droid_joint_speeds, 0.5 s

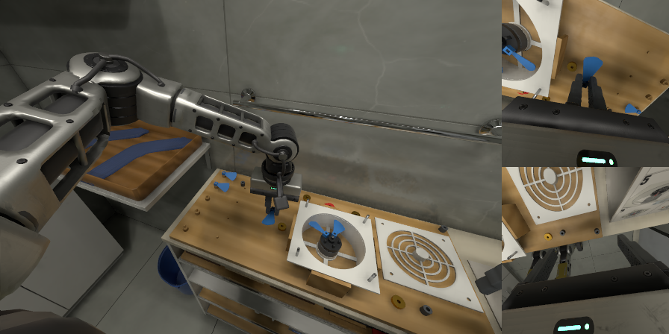R joints 116 77 -122 116 -88 82 -143, 369 -353 970, 0 0 -100, 0 -100 0, 110. L joints 99 25 -115 98 -86 68 77, 440 87 917, 3 1 -100, -10 99 1, 12. Torso joints 438. Base. Camera 120 30 1322, 73 27 -63, 35 -94 0

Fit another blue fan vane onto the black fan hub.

[0.00, 0.00, 0.00, 0.00, 0.00, 0.00, 0.00, 0.00, -0.14, -0.62, 0.19, -0.40, 0.10, 0.12, -1.29, 0.92, -0.001, 0.000, 0.000, 0.000]
